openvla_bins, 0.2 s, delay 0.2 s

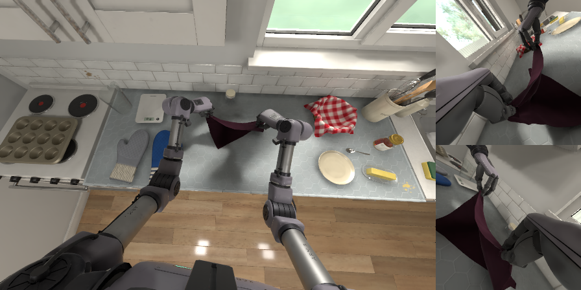R 209 -107 750, -17 13 98, -57 -82 1, 0, tips 14 37 124, 21 49 125, 5 48 126, -11 47 122, -28 48 110. L -41 -161 772, 25 21 94, -85 51 11, 0, tips 14 -37 124, 21 -49 125, 5 -47 125, -11 -47 122, -28 -48 110. Base. Camera 797, 0 -36 -93

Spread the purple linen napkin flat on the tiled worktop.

131 95 117 144 117 133 1 128 128 128 128 128 128 128 128 128 128 128 128 128 128 128 130 98 116 138 142 116 0 128 128 128 128 128 128 128 128 128 128 128 128 128 128 128 128 128 128
